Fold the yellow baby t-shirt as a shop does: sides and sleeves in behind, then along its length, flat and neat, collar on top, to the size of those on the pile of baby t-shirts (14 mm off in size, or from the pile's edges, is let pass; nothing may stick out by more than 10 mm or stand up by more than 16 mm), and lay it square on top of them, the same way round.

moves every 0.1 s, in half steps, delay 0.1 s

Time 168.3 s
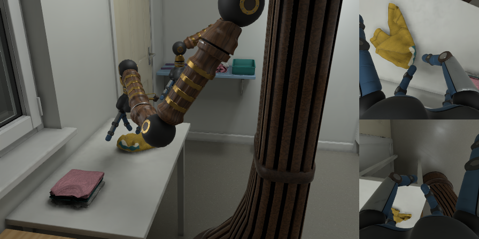C523 R502650703501600500569499428020t500480679i646500658m500520679r354500658e594529705 L450647576501600507576504435029t500524679i646500657m500476679r354500658e485605477

L505498519500536502500
L505498519498534502500
L505498521498534502500
L503498522501536504500
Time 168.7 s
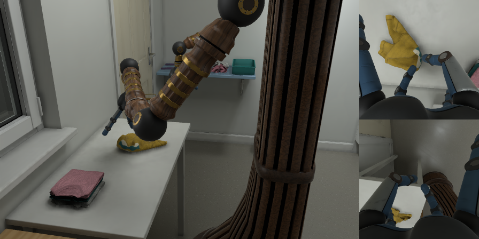C523 R502650703501600500569499428020t500480679i646500658m500520679r354500658e594529705 L450647581501600506555504417029t500524679i646500657m500476679r354500658e478600479

L505498521500536502500
L503498522500534502500
L506500523500534502500
L504500524498534502500
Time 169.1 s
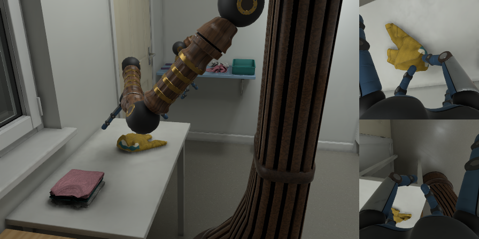C523 R502650703501600500569499428020t500480679i646500658m500520679r354500658e594529705 L451647586501600505531504405029t500524679i646500657m500476679r354500658e473595482

L504500524498536502500e471470525
L504500524500536502500e471470523
L506500523500534502500
L504500524500534502500
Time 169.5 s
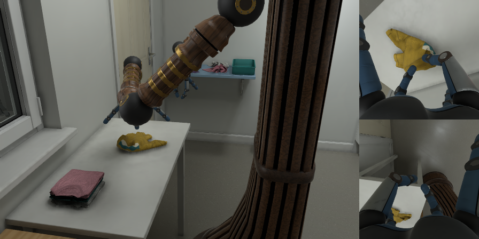C523 R502650703501600500569499428020t500480679i646500658m500520679r354500658e594529705 L452648592501600503504503400029t500524679i646500657m500476679r354500658e467590487

L504500524500536502500
L503502522498532500500
L504500514500520500500
L503498504
